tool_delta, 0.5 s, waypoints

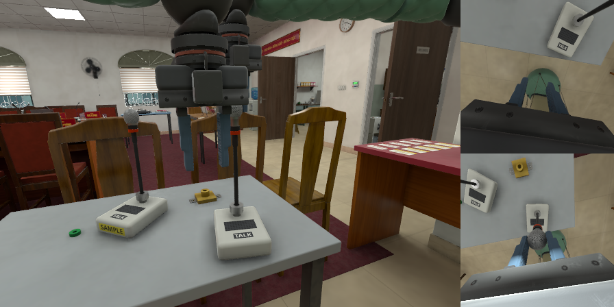R 7 19 482, 0 100 0, 93 0 36, 35. L -36 82 296, 0 100 0, 96 0 28, 38. Camera 316, -1 25 97, 100 3 0

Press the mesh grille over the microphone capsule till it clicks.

R500501521500500501489 L500500500500500500500
